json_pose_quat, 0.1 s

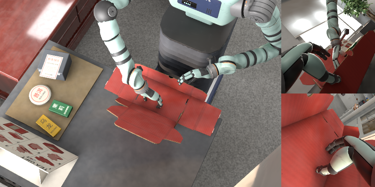R 471 -23 815, 7 0 -100, -2 100 -1, 48, tips 13 9 105, 18 70 105, 4 70 105. L 352 74 890, 56 -49 -67, -50 44 -74, 56, tips 11 -4 105, 18 -72 105, 3 -72 105. Base. Camera 1112 246 2420, -37 -19 -91, -45 89 0
{"right": {"position": [0.471, -0.023, 0.815], "rotation": [0.035, -0.012, 0.999, -0.002], "gripper": 0.048, "thumb": [0.013, 0.009, 0.105], "index": [0.018, 0.070, 0.105], "middle": [0.004, 0.070, 0.105]}, "left": {"position": [0.352, 0.074, 0.890], "rotation": [0.167, -0.378, 0.831, -0.371], "gripper": 0.056, "thumb": [0.011, -0.004, 0.105], "index": [0.018, -0.072, 0.105], "middle": [0.003, -0.072, 0.105]}, "base": [0.000, 0.000, 0.000]}

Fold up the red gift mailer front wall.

{"right": {"position": [0.470, -0.024, 0.810], "rotation": [0.034, -0.014, 0.999, -0.009], "gripper": 0.047, "index": [0.019, 0.067, 0.106]}, "left": {"position": [0.331, 0.072, 0.886], "rotation": [0.172, -0.377, 0.828, -0.379], "thumb": [0.013, -0.006, 0.105]}}
